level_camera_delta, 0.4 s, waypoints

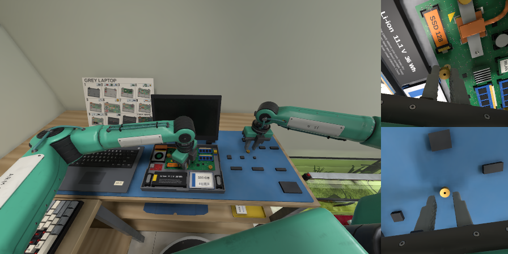R 296 495 407, 0 100 0, 100 0 -3, 27. L -20 497 311, 1 100 -1, 52 0 85, 17. Base. Camera 1341, 0 66 75, 100 0 0

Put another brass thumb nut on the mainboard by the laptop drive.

R500501500500500500500 L502506502500500500483 B500500500
